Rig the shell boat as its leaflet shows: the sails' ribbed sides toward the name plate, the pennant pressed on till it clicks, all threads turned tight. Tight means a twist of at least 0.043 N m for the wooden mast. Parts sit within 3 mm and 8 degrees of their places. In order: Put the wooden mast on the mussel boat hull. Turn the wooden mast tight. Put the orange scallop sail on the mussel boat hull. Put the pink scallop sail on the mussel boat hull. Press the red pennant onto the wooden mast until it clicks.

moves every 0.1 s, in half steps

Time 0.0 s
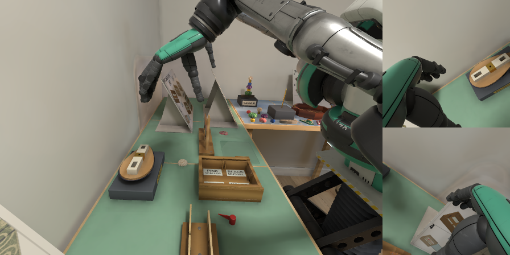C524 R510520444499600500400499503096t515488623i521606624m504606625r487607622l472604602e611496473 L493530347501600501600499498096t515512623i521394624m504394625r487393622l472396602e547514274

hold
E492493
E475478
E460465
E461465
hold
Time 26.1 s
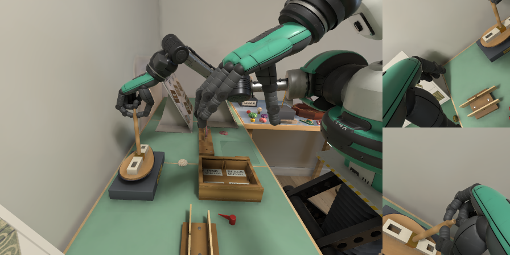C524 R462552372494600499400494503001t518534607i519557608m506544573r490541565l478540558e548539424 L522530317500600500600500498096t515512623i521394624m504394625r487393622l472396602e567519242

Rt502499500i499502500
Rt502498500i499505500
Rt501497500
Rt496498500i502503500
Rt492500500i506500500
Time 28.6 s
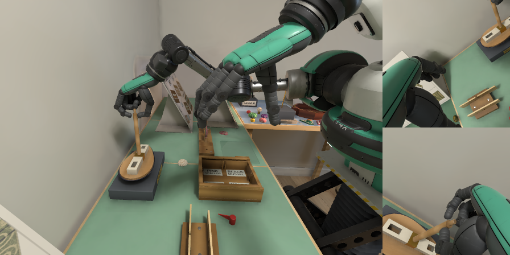C524 R462552372494600500400494503006t516531606i522561608m506544573r490541565l478540558e548539424 L522530316500600500600500498096t515512623i521394624m504394625r487393622l472396602e567519242

Rt490502500i508497500
Rt494503499i504495499
Rt500505499i499494499
Rt505508498i496492497
Rt506506499i496493498
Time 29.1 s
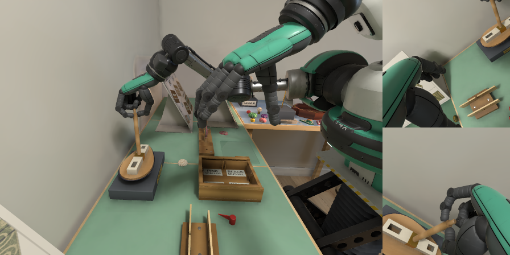C524 R462552372494600500400494503000t510536606i525554607m506544573r490541565l478540558e548539424 L522530316500600500600500498096t515512623i521394624m504394625r487393622l472396602e567519242

hold
Rt505505498i497496498
Rt506504497
Ri496496497
Rt506505497
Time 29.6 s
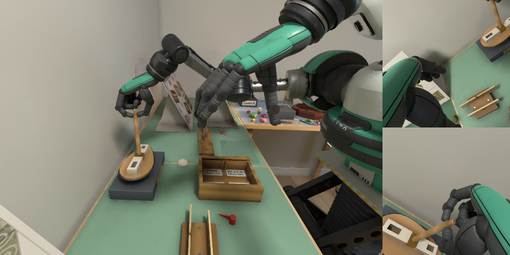C524 R462552372493600499400494503000t514535607i522556608m506544573r490541565l478540558e548539424 L522530317500600500600500498096t515512623i521394624m504394625r487393622l472396602e567519242

Rt506505497i497496497
Rt505506497i498495497
Rt505506497
Rt502500500i499500500
Rt502499500i499502500
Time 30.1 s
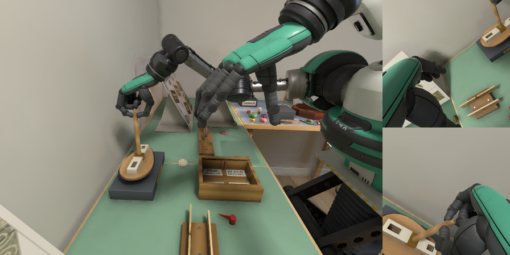C524 R462552372494600499400494503002t519534607i518557609m507544573r490541565l478540558e548539424 L522530317500600500600500498096t515512623i521394624m504394625r487393622l472396602e567519242

Rt502498500i500505500
Rt500498499i500504499
Rt496499499i504502499
Rt491500500i507499500
Rt490501500i509497500
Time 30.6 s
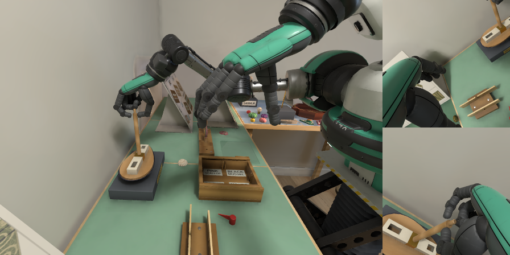C524 R462552372494600500400494503005t514532606i524561608m506544573r490541565l478540558e548539424 L522530316500600500600500498096t515512623i521394624m504394625r487393622l472396602e567519242

Rt493502500i506496500
Rt498504500i501495499
Rt503507499i497493498
Rt504508499i495492498
Rt505506499
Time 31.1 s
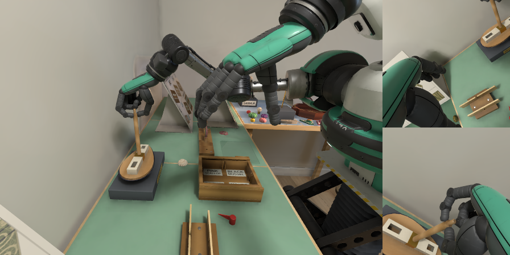C524 R462552372493600499400493503000t510536607i525554608m506544573r490541565l478540558e548539424 L522530317500600500600500498096t515512623i521394624m504394625r487393622l472396602e567519242

Rt505505498i497496498
R500502500
Rt506504497i497496497
Rt506505497
Rt506505497i496496497
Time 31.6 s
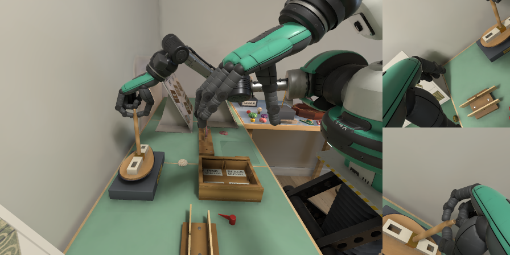C524 R462552372493600499400493503000t515535607i522556608m506544573r490541565l478540558e548539424 L522530317500600500600500498096t515512623i521394624m504394625r487393622l472396602e567519242

Rt506506497
hold
Rt504506497
Rt502499500i499501500
Rt502498500i499504500
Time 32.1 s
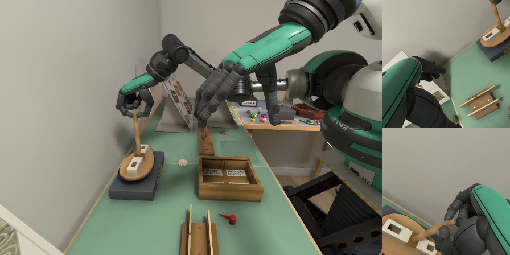C524 R462552372494600499400494503002t519534607i518558608m507544573r490541565l478540558e548539424 L522530317500600500600500498096t515512623i521394624m504394625r487393622l472396602e567519242

Rt501497500
Rt497498500i502503500
Rt493500500i506501500
Rt490501500i509498500
Rt491502500i508497500
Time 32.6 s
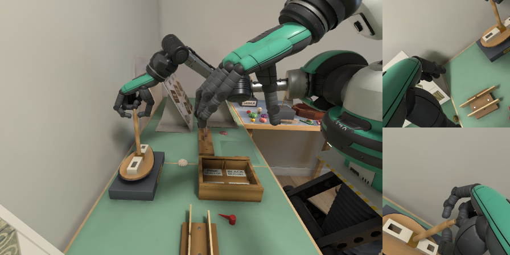C524 R462552372494600499400494503005t512533607i526560608m506544573r490541565l478540558e548539424 L522530316500600500600500498096t515512623i521394624m504394625r487393622l472396602e567519242

Rt495503499i503495499
Rt501506499i498493498
Rt505508498i496492497
Rt506506499i496494498
hold
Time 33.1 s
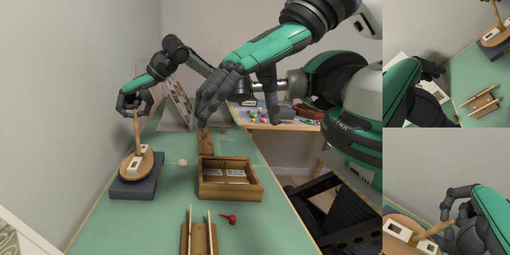C524 R462552372494600499400494503000t511536607i525554608m506544573r490541565l478540558e548539424 L522530317500600500600500498096t515512623i521394624m504394625r487393622l472396602e567519242

Rt505504498i497496498
Rt505504497i496496497
Rt506504497
Rt506505497i496496497
Rt506505497
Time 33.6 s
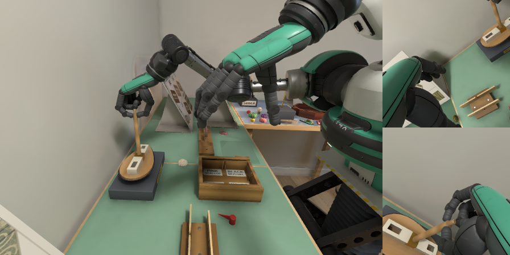C524 R462552372494600499400494503001t516534607i520557608m506544573r490541565l478540558e548539424 L522530316500600500600500498096t515512623i521394624m504394625r487393622l472396602e567519242

Rt505506497
Rt504506497
Rt502500500i499500500
Rt502499500i499503500
Rt501497500i499505500
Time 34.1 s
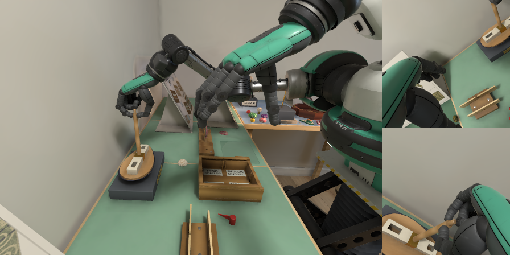C524 R462552372494600499400494503003t520533607i518559608m507544573r490541565l478540558e548539424 L522530316500600500600500498096t515512623i521394624m504394625r487393622l472396602e567519242

Rt499498499i500504499
Rt494499500i504502500
Rt491501500i508498500
Rt490502500i509496500
Rt494503500i506495500
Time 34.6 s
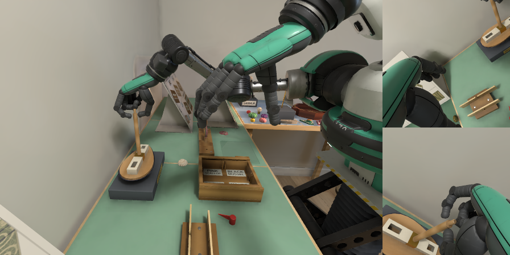C524 R462552372494600500400494503003t510533606i527559608m506544573r490541565l478540558e548539424 L522530316500600500600500498096t515512623i521394624m504394625r487393622l472396602e567519242

Rt499504500i500494499
Rt504507499i496493498
Rt505507498i495493497
R500500500t505505498
Ri497496498
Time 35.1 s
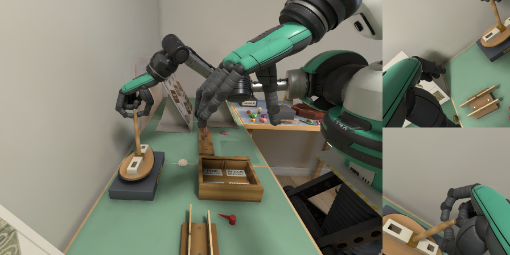C524 R462552372493600499400493503000t511536607i525554608m506544573r490541565l478540558e548539424 L522530316500600500600500498096t515512623i521394624m504394625r487393622l472396602e567519242

Rt505504498
Rt506505497i497496497
Rt506505497i497496497
Rt506505497i497496497
Rt505506497i497495497
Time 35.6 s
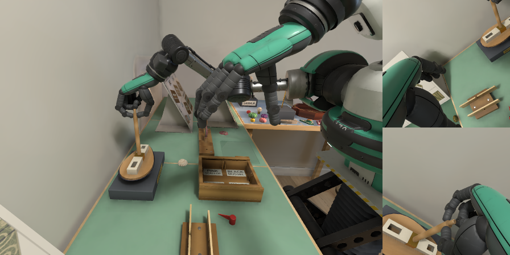C524 R462552372493600499400494503001t516534607i520557608m506544573r490541565l478540558e548539424 L522530316500600500600500498096t515512623i521394624m504394625r487393622l472396602e567519242

Rt505506497
hold
Rt502499500i500502500
Rt502498500i500505500
Rt500497500
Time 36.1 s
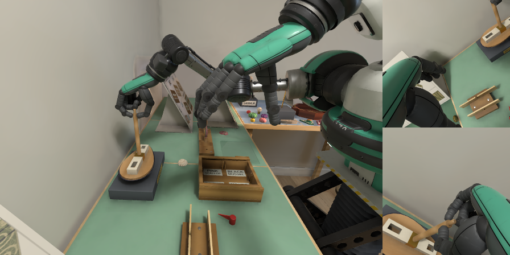C524 R462552372494600499400494503004t520533606i518560608m507544573r490541565l478540558e548539424 L522530316500600500600500498096t515512623i521394624m504394625r487393622l472396602e567519242

Rt496498500i502503500
Rt492500500i507499500
Rt490502500i509497500
Rt492503500i507496500
Rt497504499i502495499
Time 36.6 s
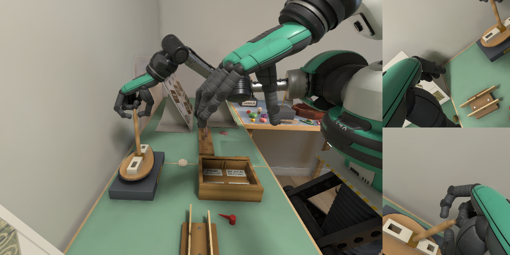C524 R462552372494600500400494503003t509534606i528558608m506544573r490541565l478540558e548539424 L522530316500600500600500498096t515512623i521394624m504394625r487393622l472396602e567519242

Rt502506499i497493498
Rt504507498i495492497
Rt505505499
Rt505505498
Rt505504498i497496498
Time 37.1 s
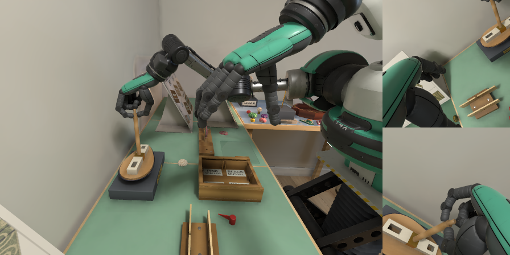C524 R462552372494600499400494503000t511536607i525554608m506544573r490541565l478540558e548539424 L522530316500600500600500498096t515512623i521394624m504394625r487393622l472396602e567519242

Rt506504497
Rt506505497i497496497
Rt506505497i497496497
Rt506506497i497495497
Ri498495497
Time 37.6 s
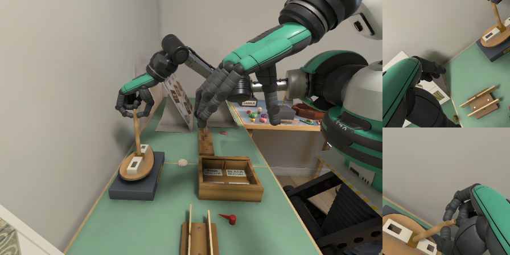C524 R462552372494600499400494503001t517534607i520557608m506544573r490541565l478540558e548539424 L522530316500600500600500498096t515512623i521394624m504394625r487393622l472396602e567519242

Rt504506497
Rt502499500i499501500
Ri499504500
Rt501497500i499505500
Rt498498499i501503499
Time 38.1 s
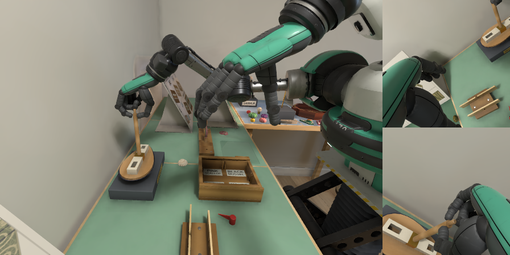C524 R462552372494600500400494503005t520532606i518561608m507544573r490541565l478540558e548539424 L522530316500600500600500498096t515512623i521394624m504394625r487393622l472396602e567519242

Rt494499499i505501499
Rt490501500i508498500
Rt490502500i508497500
Rt495503500i505495500
Rt500505500i499494499
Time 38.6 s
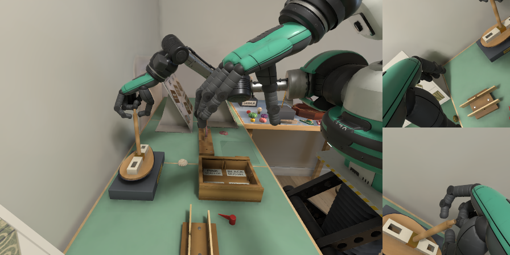C524 R462552372494600500400494503002t509534606i528557608m506544573r490541565l478540558e548539424 L522530316500600500600500498096t515512623i521394624m504394625r487393622l472396602e567519242

Rt504508499i496492498
Rt506506499i496493498
Ri497496498
hold
Rt505504497
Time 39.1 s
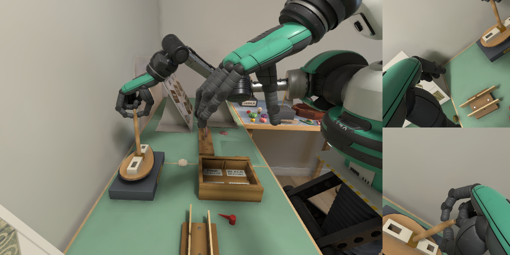C524 R462552372493600499400494503000t512536607i524555608m506544573r490541565l478540558e548539424 L522530316500600500600500498096t515512623i521394624m504394625r487393622l472396602e567519242

Rt506505497i497496497
Rt506505497i496496497
Rt506505497
Rt505506497
Rt504506497
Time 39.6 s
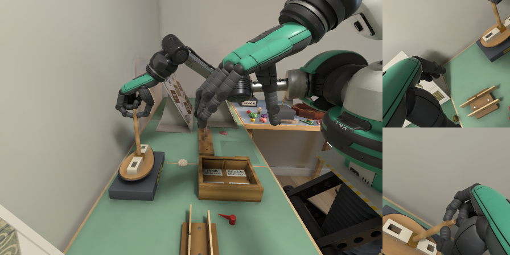C524 R462552372494600499400494503001t517534607i520557608m506544573r490541565l478540558e548539424 L522530316500600500600500498096t515512623i521394624m504394625r487393622l472396602e567519242

Rt503500500i499500500
Rt502499500i498502500
Rt502498500i499505500
Rt500498499
Rt496499499i504502499
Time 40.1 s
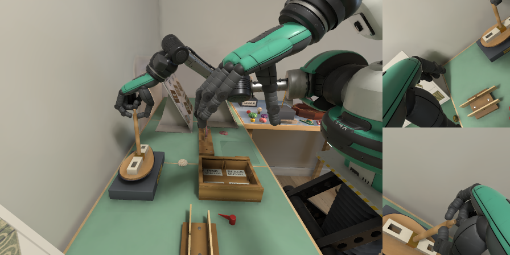C524 R462552372494600500400494503006t520532606i518561608m507544573r490541565l478540558e548539424 L522530316500600500600500498096t515512623i521394624m504394625r487393622l472396602e567519242

Rt491500500i507499500
Rt489502501i509497500
Rt493502500i506496500
Rt498504499i501495499
Rt503506498i497493498
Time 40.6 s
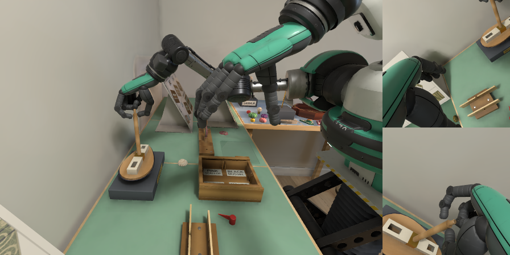C524 R462552372494600500400494503000t509535606i527556608m506544573r490541565l478540558e548539424 L522530316500600500600500498096t515512623i521394624m504394625r487393622l472396602e567519242

Rt505508498i495492497
Rt505505499
Rt505505499i497496498
hold
Rt506504497i497496497
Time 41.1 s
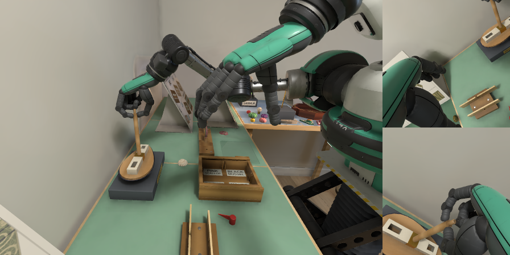C524 R462552372493600499400493503000t512536607i524555608m506544573r490541565l478540558e548539424 L522530316500600500600500498096t515512623i521394624m504394625r487393622l472396602e567519242

Ri496496497
Rt506505497
Rt505506497i497495497
Rt505506497
hold
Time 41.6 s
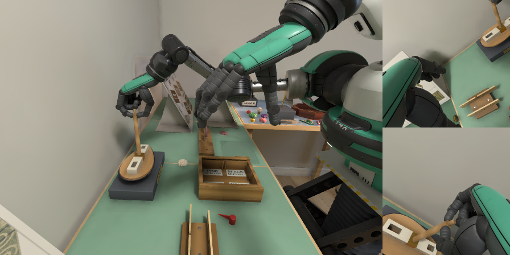C524 R462552372494600500400494503001t518534606i518557608m507544573r490541565l478540558e548539424 L522530316500600500600500498096t515512623i521394624m504394625r487393622l472396602e567519242

Rt502499500i500501500
Rt502498500i500504500
Rt501497500i500505500
Rt498498499i502503499
Rt493500500i506500500
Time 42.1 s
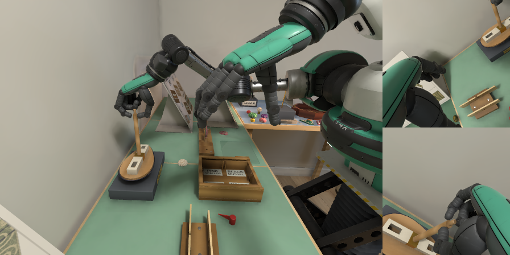C524 R462552372494600500400494503006t519531606i520561608m506544573r490541565l478540558e548539424 L522530316500600500600500498096t515512623i521394624m504394625r487393622l472396602e567519242

Rt489502500i508498500
Rt491502500i508497500
Rt496503500i503495499
Rt501506499i498493498
Rt504508499i495492498
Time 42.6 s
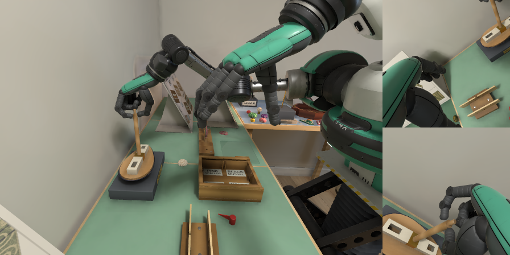C524 R462552372494600500400494503000t510536606i526554607m506544573r490541565l478540558e548539424 L522530316500600500600500498096t515512623i521394624m504394625r487393622l472396602e567519242

Rt506506498i496494498
R500500500
Ri497496498
Rt505505498
Rt506505497i497496497
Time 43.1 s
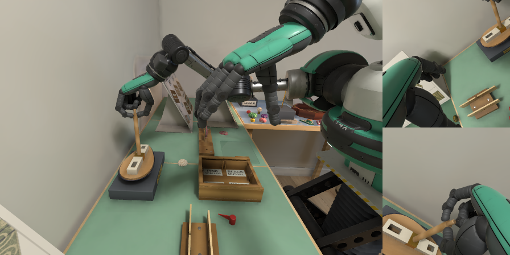C524 R462552372493600499400493503000t513535607i523555608m506544573r490541565l478540558e548539424 L522530316500600500600500498096t515512623i521394624m504394625r487393622l472396602e567519242

Rt506505497i497496497
Rt506505497i497495497
Rt505506497
Rt504506497
Rt502500500i499500500
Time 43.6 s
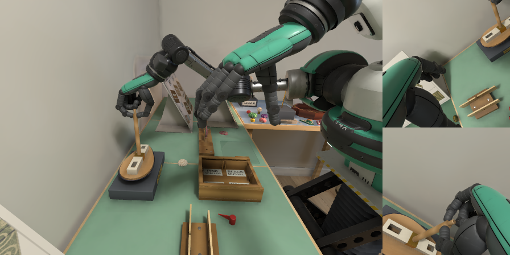C524 R462552372494600499400494503001t518534607i519557608m506544573r490541565l478540558e548539424 L522530316500600500600500498096t515512623i521394624m504394625r487393622l472396602e567519242

Rt502499500i499503500
Rt502498500i499505500
Rt499498499
Rt495499499i504502499
Rt490500500i508499500
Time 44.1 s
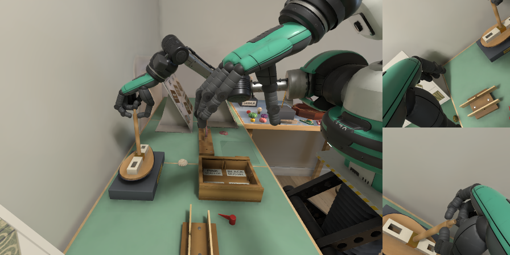C524 R462552372494600500400494503006t517532606i521561608m506544573r490541565l478540558e548539424 L522530316500600500600500498096t515512623i521394624m504394625r487393622l472396602e567519242

Rt490502500i509497500
Rt493503500i505495500
Rt499505500i500494499
Rt504507499i496492498
Rt505507498i495493497
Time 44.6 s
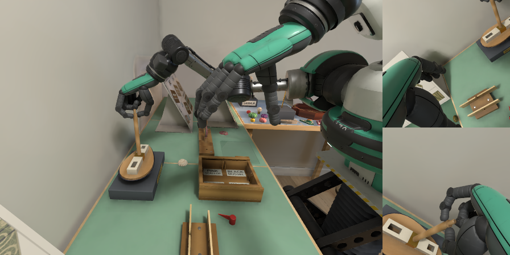C524 R462552372494600500400494503000t510536607i525554607m506544573r490541565l478540558e548539424 L522530316500600500600500498096t515512623i521394624m504394625r487393622l472396602e567519242

Rt505505498i497495498
Rt505504498
Rt506504498i498496498
Rt506505497i497496497
Rt506505497i496496497
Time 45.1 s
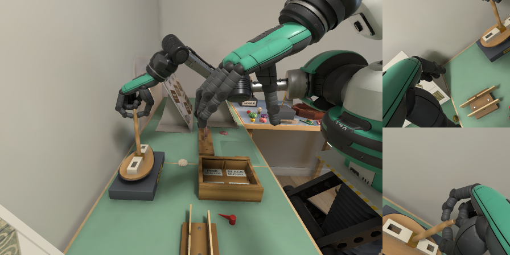C524 R462552372493600499400494503000t514535607i523556608m506544573r490541565l478540558e548539424 L522530317500600500600500498096t515512623i521394624m504394625r487393622l472396602e567519242

Rt506505497
Rt505506497i497495497
Rt505506497
hold
Rt502499500i500502500
